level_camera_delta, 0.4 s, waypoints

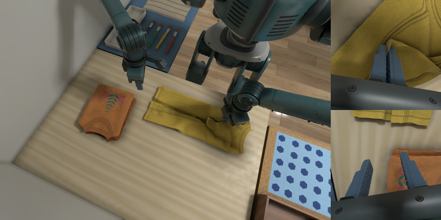R -85 542 339, 0 100 0, -5 0 -100, 44. L 259 642 225, 0 100 -3, 15 -3 -99, 2. Base. Camera 684, 1 93 38, 100 -1 0

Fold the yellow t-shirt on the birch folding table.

L502471500493506503498 B500500500
